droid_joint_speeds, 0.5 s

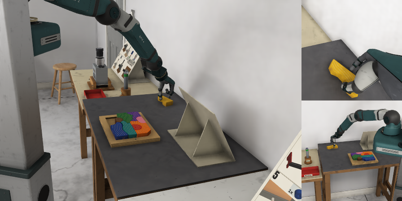R joints 34 97 40 6 10, 670 -382 34, 7 8 -99, 74 -67 0, 25, tips 15 19 124, 15 75 125, 6 43 74. Torso joints 909. Base. Camera -734 -574 557, 92 18 -36, 20 -98 4

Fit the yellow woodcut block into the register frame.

[0.00, 0.05, -0.07, 0.02, 0.00, 0.85, 0.000, 0.010, 0.001, 0.000, -0.014, 0.000, 0.000, 0.000, 0.000, 0.000, 0.000, 0.000, 0.000]
